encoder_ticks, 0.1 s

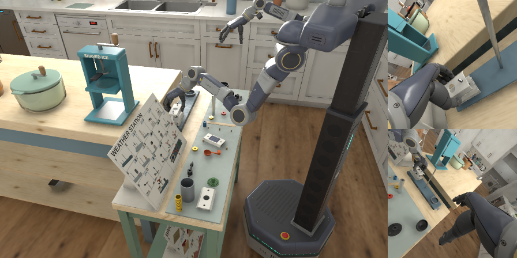R joints 41 74 -64 81 86 -68 -22, 584 -116 1117, 10 14 -99, 57 80 17, 96, tips 15 -12 123, 21 106 124, 4 106 125, -13 107 122, -28 104 102. L joints 36 32 -36 79 -3 -74 28, 575 345 898, -5 7 -100, -88 -47 1, 53, tips 15 -13 124, 22 -80 125, 4 -81 125, -12 -77 122, -28 -77 109. Torso joints 658. Base. Camera -356 1167 1705, 56 -57 -61, -73 -69 -2
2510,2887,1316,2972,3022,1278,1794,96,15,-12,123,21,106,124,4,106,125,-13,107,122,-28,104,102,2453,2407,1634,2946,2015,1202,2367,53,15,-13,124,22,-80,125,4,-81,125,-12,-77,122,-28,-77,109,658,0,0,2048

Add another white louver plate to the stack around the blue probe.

2510,2887,1316,2972,3022,1278,1794,96,15,-12,123,21,106,124,4,106,125,-13,107,122,-28,104,102,2454,2390,1632,2926,2003,1237,2374,38,16,-32,122,20,-70,124,5,-74,124,-12,-74,122,-28,-78,109,658,0,0,2048
